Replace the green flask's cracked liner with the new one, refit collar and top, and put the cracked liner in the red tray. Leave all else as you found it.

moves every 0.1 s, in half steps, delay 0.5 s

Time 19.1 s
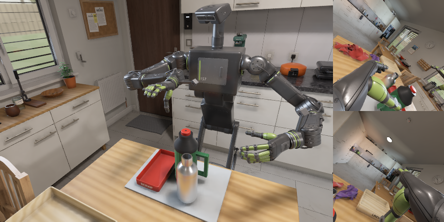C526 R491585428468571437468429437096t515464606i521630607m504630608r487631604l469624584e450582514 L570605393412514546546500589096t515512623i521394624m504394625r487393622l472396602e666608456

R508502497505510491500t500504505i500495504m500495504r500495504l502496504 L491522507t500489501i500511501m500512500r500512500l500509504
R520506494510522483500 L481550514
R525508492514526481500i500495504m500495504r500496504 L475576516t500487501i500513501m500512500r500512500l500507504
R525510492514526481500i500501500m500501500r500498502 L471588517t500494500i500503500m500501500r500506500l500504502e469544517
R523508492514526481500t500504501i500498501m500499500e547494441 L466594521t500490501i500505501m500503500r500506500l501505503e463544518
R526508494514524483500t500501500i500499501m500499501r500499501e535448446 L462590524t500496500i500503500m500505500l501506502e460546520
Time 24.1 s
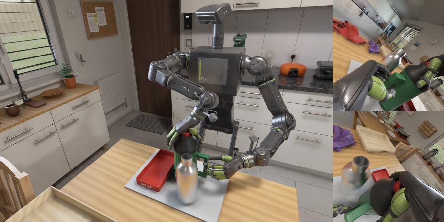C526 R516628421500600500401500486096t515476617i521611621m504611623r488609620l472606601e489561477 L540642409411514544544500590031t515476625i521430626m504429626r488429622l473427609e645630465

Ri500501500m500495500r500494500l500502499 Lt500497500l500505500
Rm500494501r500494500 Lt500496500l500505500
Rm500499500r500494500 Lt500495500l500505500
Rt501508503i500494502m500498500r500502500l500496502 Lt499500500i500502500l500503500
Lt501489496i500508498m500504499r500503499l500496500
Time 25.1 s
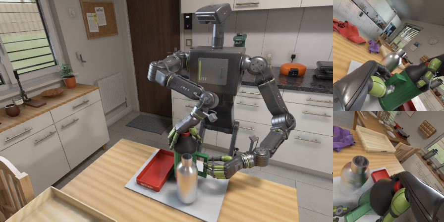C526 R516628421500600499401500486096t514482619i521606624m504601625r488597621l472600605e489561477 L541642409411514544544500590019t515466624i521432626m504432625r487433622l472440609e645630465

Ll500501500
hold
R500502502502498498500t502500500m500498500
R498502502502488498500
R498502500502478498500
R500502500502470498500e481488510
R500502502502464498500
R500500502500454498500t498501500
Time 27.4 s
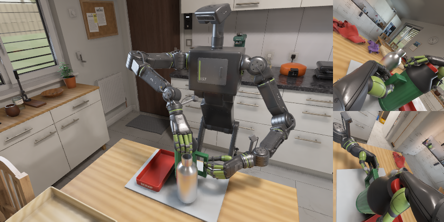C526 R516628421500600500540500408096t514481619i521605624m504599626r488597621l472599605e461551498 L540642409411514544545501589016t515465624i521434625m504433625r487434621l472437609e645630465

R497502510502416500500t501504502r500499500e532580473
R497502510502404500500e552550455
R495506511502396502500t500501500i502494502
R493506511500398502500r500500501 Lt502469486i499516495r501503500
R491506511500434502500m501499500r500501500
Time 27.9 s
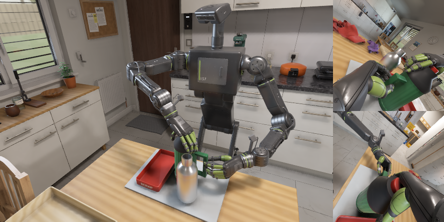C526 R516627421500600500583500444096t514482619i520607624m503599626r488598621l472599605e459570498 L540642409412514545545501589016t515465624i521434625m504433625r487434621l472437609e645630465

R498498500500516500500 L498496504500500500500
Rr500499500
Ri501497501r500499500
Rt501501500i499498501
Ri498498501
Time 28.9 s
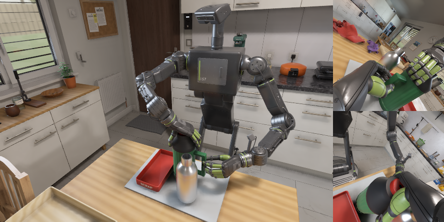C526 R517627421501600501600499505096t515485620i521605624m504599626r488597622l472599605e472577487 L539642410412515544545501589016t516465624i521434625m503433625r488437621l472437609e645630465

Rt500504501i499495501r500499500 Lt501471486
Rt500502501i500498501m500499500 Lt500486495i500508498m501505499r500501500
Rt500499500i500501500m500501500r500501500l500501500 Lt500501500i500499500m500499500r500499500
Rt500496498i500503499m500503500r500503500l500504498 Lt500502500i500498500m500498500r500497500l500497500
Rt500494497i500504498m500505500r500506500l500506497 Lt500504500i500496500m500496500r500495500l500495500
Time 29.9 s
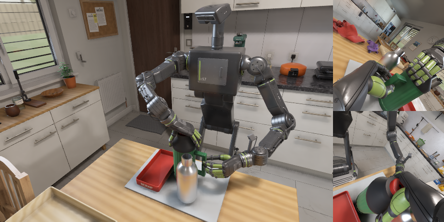C526 R517627421501600501600498505096t515483619i522605624m504600625r488599622l472599605e472577488 L539641410412514545545501589021t516468624i521431626m504431625r488434621l472434609e645630465

R497496512498520502500t500503502i500499501l499502499 L490502499502510500500t500498500i500502500m500501500r500502500l500502500
R496494518500526502500t498501500 L490500501502510500500t500495500i500506500m500505500r500505500l500505500
R496494518500528502500t502500500 L494500503t500495500i500506500r500505500l500505500
R499494512500536502500 L498498502500500500500t500495500i500506500m500505500r500505500l500505500
R501496508500550500500t501500500e467490531 Lt500496500i500506500m500505500r500506500l500505500
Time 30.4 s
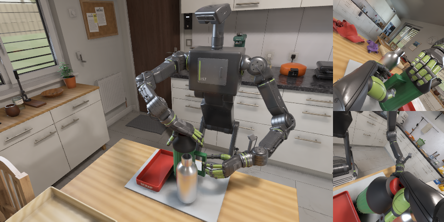C526 R517627421501600500600499503096t515477617i521616618m504615621r488615616l472612597e471577488 L539642410412514546546501589035t515478624i521428626m504428625r488428622l472427609e645630464

R502498504500564500500e465476533 Lt500496500i500506500m500505500r500505500l501505500
R502498502500572500500 Lt500496500i500504500m500505500r500506500l501505500
R502498500500576500500e476462524 Lt500501500i500501499m500505500r500501500l500505500
R502498500500576500500 Li500500499m500506500l500505500
R504496502500572500500e493486509 Lt501487497i500508498m501502499r500503499l500505500
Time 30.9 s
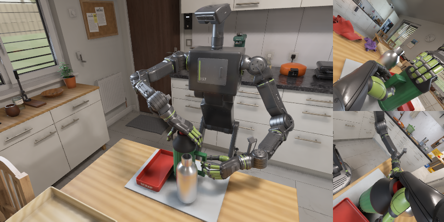C526 R516626424499600501595501469096t517478618i521615619m504615620r488615616l471613596e462575497 L538642410414513550550500587022t515472624i521435626m504433625r488435622l472433609e642630463

R502498502500572500500 Lt502473491i499515496m501504497r500504499
R500498498500578500500 Lt504463484i499520493m501507495r500505498
R502498498500582500500 Lt504465485m500509496r501505498
R502498498500588500500 Li499520492r501506498
R500498498500598502500 Lr501505498
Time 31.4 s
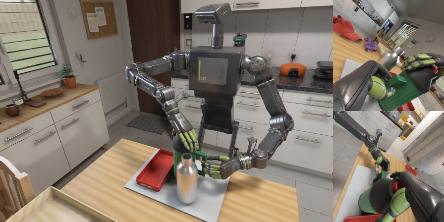C526 R517626424499600502553502416096t516479618i521615619m504615620r488615616l471613596e456567502 L538642410414513550550500587019t515473625i521438625m504439626r487438622l472441609e642629463

R498498496500604502500e559506442
R498498498500604502500
R498498500500604502500
R498498500500604502500e579502446
R498500502502594502500e574478455
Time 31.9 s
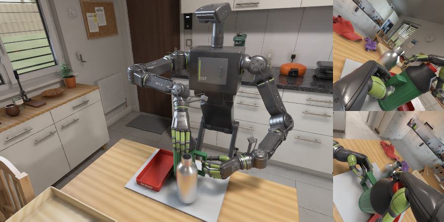C526 R517626423500600503476503403096t516479618i521615619m504615620r488615616l471613596e463569495 L538642410414513550550500587016t516470624i522439626m504438625r488438622l473443609e642629463

R498498504502578502500e561462466
R496498504500550500500e540468478
R496498504500522500500
R498496502
hold
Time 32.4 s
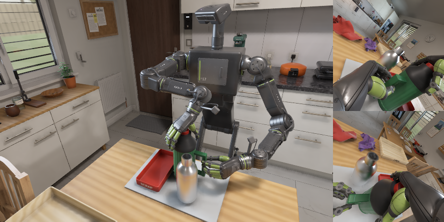C526 R516626422501600502407502464096t515479618i521615619m504615620r488615616l471613596e482569480 L538642410414513550550500587016t516470624i522439626m504438625r488438622l473443609e642630463

hold
Rt500505503i500495503m500494503r500496503l500495503
R502498502
Ri500494503r500496503l500495504
Rt500505502i500494503m500495502r500495503l500495504
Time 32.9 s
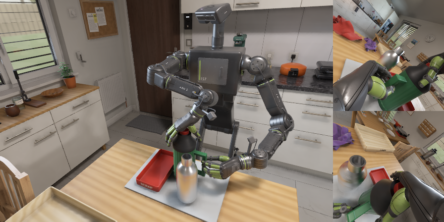C526 R516626422501600502401501487096t515479618i521615619m504615620r488615616l471613596e487564478 L538642410414513550550500587016t516470624i522439626m504438625r488438622l473443609e642630463

Rt500504502m500496502r500494503
R498498504498500500500i500496502m500496502r500494502l501495503
Rt500502502i500496502m500496501r500494501l501496502
Rt500503501m500494500r500495500
Rt500504502i500502500r500496500l500499500
Ri500499500m500499500r500496500l500498501
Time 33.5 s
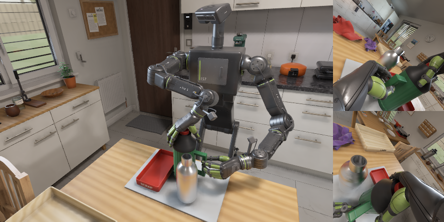C526 R516626422501600502401501486096t515485621i521608623m504608624r488610620l471606601e487565477 L538642410414513550550500587016t516470624i522439626m504438625r488438622l473443609e642630463

Rt500515504i500492503m500496501
Rt500528505i499485504m500492501
Rt501538504i499481504m500488501l500499501
Ri499481504r500495501
Rt501537503i499479504m500486500l500498501 Li498521491
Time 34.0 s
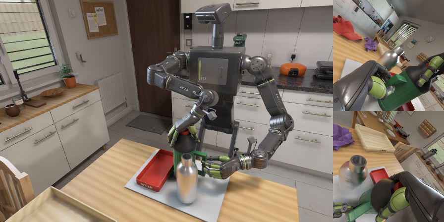C526 R516626422501600502401501486096t515488623i521606624m504603625r488601622l472601604e487565478 L538642410414513550550500587016t516470624i522439626m504438625r488438622l473443609e642630463

R498500502500500500500r500494501
R498500504500498500500
R500500504500488500500i499480504
R500502504500478500500
R502502504498468500500t497537503m501487501
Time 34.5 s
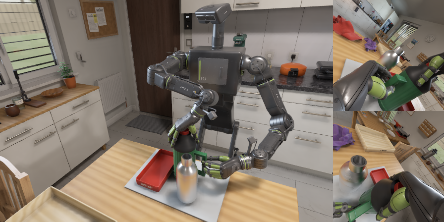C526 R516626422501600502401501486096t515491624i521604625m504603625r488600622l472599605e487564478 L538642410414513550550500587016t516470624i522439626m504438625r488438622l473443609e642630463

R502500504500462500500e477486512
R504500504500454500500t489536502m503487500 Lm501507497r500503499
R504502504500444500500t486536502i501478504r502496500
R505502506500430500500t485536502
R505500508500418500500t485536502m503486501e447488535
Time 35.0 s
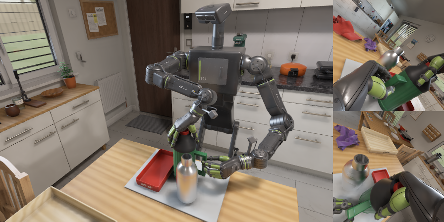C526 R516626422501600501404501473096t522491624i520604625m502602625r487598622l472598606e484564479 L538642410414513550550500587016t515471625i520440625m504439625r488439621l473443609e642630463

R503500508500406500500e438484546
R501500510500396500500t496536503i499481504m501486501e435488554
R499500510500394500500t500537503e439496556
R499500510498398500500t502536504e447498553
R497502508500410500500e469486535
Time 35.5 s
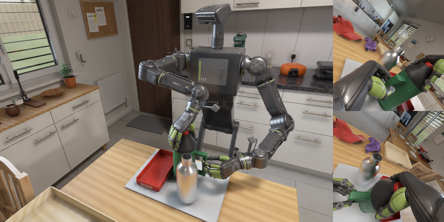C526 R517626422501600502432502426096t513491624i522603625m504603625r488600621l472598606e473560486 L538642410414513550550500587016t515471625i520440625m504439625r487439621l473443609e642630463

R497502506500424500500t502536504i498481504m500486501e484484522
R499502506500430500500
R496502504500432500500t503537504
R496502502500436500500
R498502504500436500500e498564496
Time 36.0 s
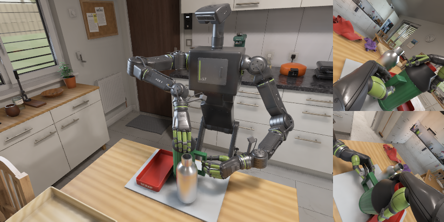C526 R517626424499600501518501402096t511490623i523603625m505603625r488600621l472598606e459557498 L538642410414513550550500587016t515471625i520440625m504439625r487439621l473443609e642630463

R498502504500428500500e507594491
R496502504500418500500e526590475
R496502504502408500500
R496504504502400500500
R498502502500400500500
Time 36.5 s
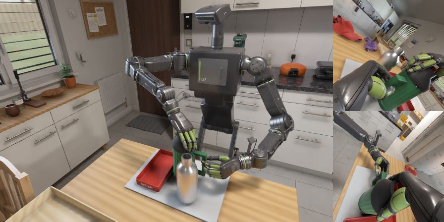C526 R517626424499600500572501431096t514490623i522603625m504602626r488599622l472598606e457563501 L538642410414513550550500587016t515471625i520440625m504439625r487439621l473443609e642630462

R500502502500414500500t501537503i498482503m500488500
R500502502500438500500t501526504i498487503m500491500r500496501
R500502504500464500500t500508502i500497501m500498500r500499500
R500502504500482502500t499499500i501502500m500502500r500502500l500501499
R500502502500490502500t498498499i501504498m501505500r500505500l500504498 Lt503465485m500506498
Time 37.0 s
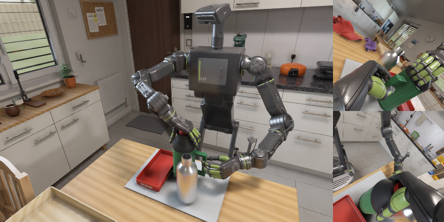C526 R516625424500600499600500509096t515489624i522603625m504602626r488598622l472598606e469576489 L538642410414513549550500587016t515471625i520440625m504439625r487439621l473443609e642630463

R500502502500500500500t498496498i500508497m501507499r500507500l500507496
R500500504500524500500t498489493i500513493m500512494r500514495l500513492e477500514
R500498504500550502500t499489493i499515491m500510495l500509495
R500496504500576500500t500494496i499507495r500510495l500507495
R502498504500590500500t503501500l500503498e429500561
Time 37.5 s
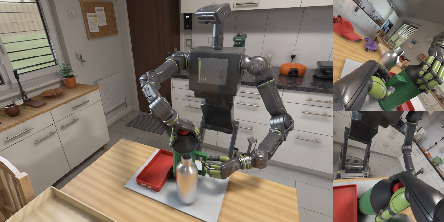C526 R516626424500600499591500541096t516486622i522603625m504603626r488600622l472599605e478575483 L538642410414513549550500587016t515471625i520440625m504439625r487439621l473443609e642630463

R502498504498594500500t500503501i500499500r500503499
R504496502498592500500t501502501i500499501
R504496500500584498500
R504496500500578498500t503500500e478466522
R502498500500574498500t499500500
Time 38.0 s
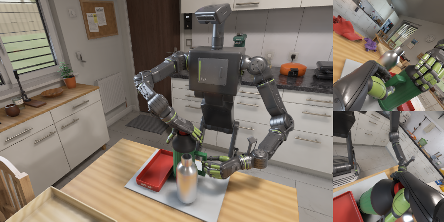C526 R516626424499600501599501489096t515476616i521616618m504615621r488615617l473610598e465576493 L538642410414513549550500587016t515471625i520440625m504439625r487439621l473443609e642630463

R502496500500572498500e495486507
R502498502500574500500 Le498502498
R500498500500578500500
R500500500500584500500
R500494496498590500500e534498461
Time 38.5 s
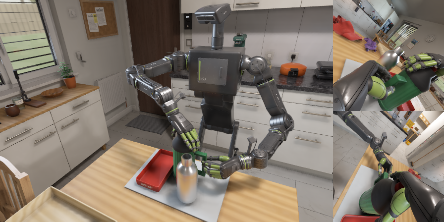C526 R517626424499600501562501422096t517479618i521615619m504615621r488616616l472612597e456568502 L538642410414513549550500587016t515471625i520440625m504439625r487439621l473443609e642630463

R502498496500594500500
R500498498500598500500
R498498498500600500500e569510441
R498498500502598500500
R498500502502598500500e574508451
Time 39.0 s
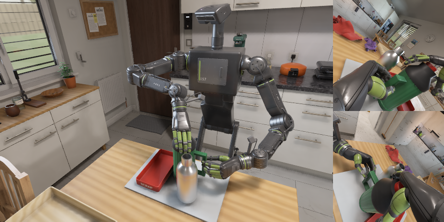C526 R517626423500600502491502400096t515479618i521615619m504615621r488616616l472612596e460569497 L538642410414513549550500587016t515471625i520440625m504439625r487439621l473443609e642630463

R496500502502592502500t500508505i500488506m500489505r500489505l500491506e570480457
R496498502502576502500t500511506i500487506m500487505r500488505l500490507e559460466
R498498502500552500500i500487505m500488504r500488504e544464476
R498498504500524500500t500504501i500499500m500502499r500495502
Rt501512503i500497501m500501500
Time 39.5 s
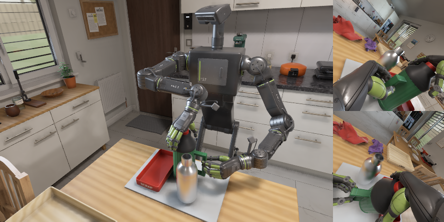C526 R517626422502600501415502448096t515479618i521615619m504615621r488616616l472612596e478571483 L538642410414513550550500587016t515471625i520440625m504439625r487439621l473443609e642630463

Rt501525504i499491502m500496500
R500498502500500500500t501535503i499483504m500492501
R498498502i499482504m500492501
R496498502500490500500t501536503i499476505m500486502r500495500l500496502
R496498502500466500500i499475505r500494500
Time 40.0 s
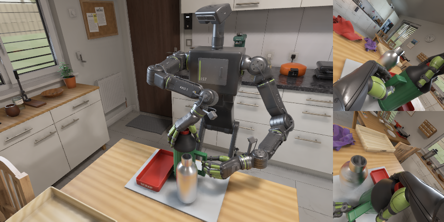C526 R516626422501600501401501486096t515489623i521605624m504607624r488603622l472602603e487565478 L538642410414513550550500587016t515470624i520440625m504439625r487439621l473443609e642630463

R498500502500440500500t500536503r500496501
R500500504500418500500i499477504m501488501r500497501e447480529
R502500504500406500500
R503500506500402500500
R501500506500400500500t499539503m501490501r501499500e433490553
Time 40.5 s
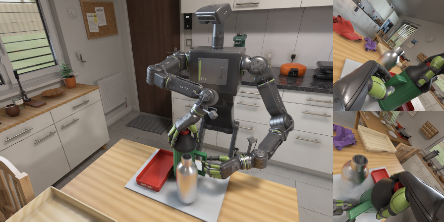C526 R517626422501600501403501475096t516491624i521604625m504605625r487601622l472599605e484564479 L538642410414513550550500587016t515470625i520440625m504439625r487439621l473443609e642630463

R501500506500400500500 Li499521491r500503500
R501500506500402500500e447496551
R499502506500404498500
R499502506500410498500e469488535 Li502522491r501504499
R499502506498420498500
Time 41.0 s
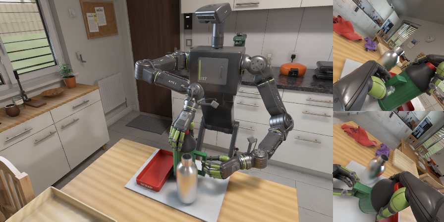C526 R517625423500600502455502411096t515490624i521603625m504604625r487600622l472599605e468560490 L538642410414513550550500587016t515470625i520440625m504439625r487439621l473443609e642630463

R498500504498430500500
R498500502500434500500
R500500502500434500500
R500500502500434498500e505568491
R498502504500430500500e513588489
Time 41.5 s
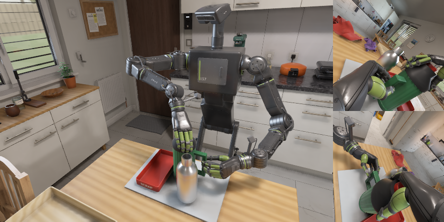C526 R517625424499600501537501407096t515491624i521603625m504604626r488601622l472599605e458557500 L538642410414513549550500587016t515470624i520440625m504439625r488439622l473443609e642630463

R498502504500416500500
R498502502500406500500t499538503r500497500
R500502502500402500500
R500502504500408498500
R500502504500424498500
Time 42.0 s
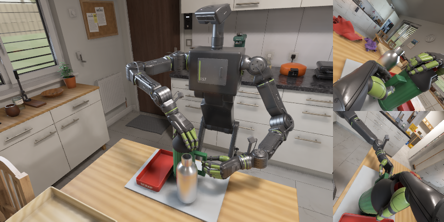C526 R516625424499600501584501446096t515491624i521603625m504604626r488601622l472599605e458570500 L538642410414513549550500587016t515470625i520440625m504439625r488439622l473443609e642630463

R502502504500444500500t499523504i499487503m501494501
R504502504500468500500t500504501i500498501m500499500r500499500
R502502504500486500500t500499500i500502500m500502500r500502500l500502499
R502502504500492500500t500498499i500503499m500505499r500503500l500504498
R500500502500502500500t499495497i500508496m500509496r500511497l500509495
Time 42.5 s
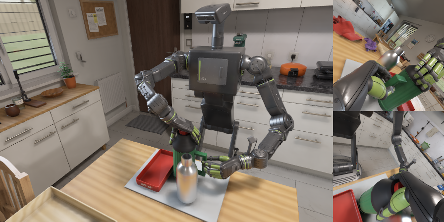C526 R515625424500600499597500526096t515490624i521603625m504604626r488601622l472599605e473575486 L538642410414513549550500587016t515470625i520440625m504439625r488439622l473443609e642630463

R502498502500528500500t498489493i500513492m500510494r500513495l500509494e477498512
R502498504500556500500t498488492i500511494r500512495l501506496
R501498506500580500500t500495497i500507496l500504497
R500496504500592500500t500501500i500500499e431498559
R502496502500594500500t497504502i500497501l499504497
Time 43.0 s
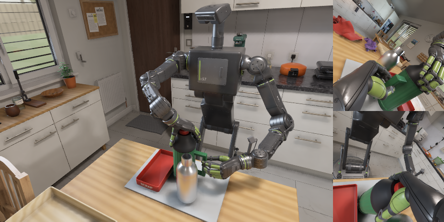C526 R516626424500600499592500539096t516486622i521607624m504609625r488604621l472603603e478575483 L538642410414513549550500587016t515470625i520440625m504439625r488439622l473443609e642630463

R502496502498592498500t499502501
R502496502498584498500t501500500e467470533
R504498502500574498500l500504497
R504498500500572498500
R502498500500574498500e498490502
